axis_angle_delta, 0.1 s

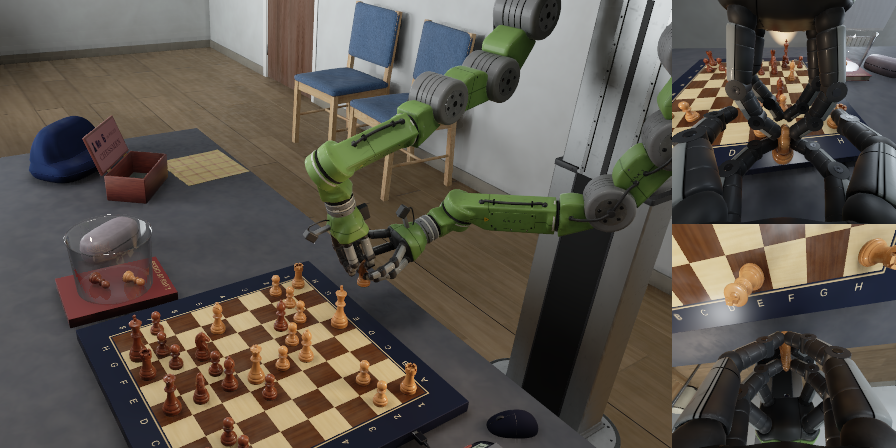R 568 -113 133, -30 4 -95, -13 -99 0, 0, tips 18 -6 146, 18 7 146, -18 14 146, -18 -9 147. L 553 -113 127, 92 -12 -37, -13 -99 0, 104, tips 18 60 146, 18 -60 147, -18 -14 144, -18 14 144. Camera 1260 787 838, -51 -72 -47, -83 55 5

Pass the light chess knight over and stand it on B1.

right thumb: 0.0 0.3 -0.1; index: 0.0 -0.3 -0.2; middle: 0.0 -0.5 -0.2; ring: 0.0 0.6 -0.2
left position: 0.0 0.0 0.0; gripper: 10.4; thumb: 0.0 0.0 0.0; index: 0.0 0.0 0.0; middle: 0.0 1.0 -0.3; ring: 0.0 -1.0 -0.3
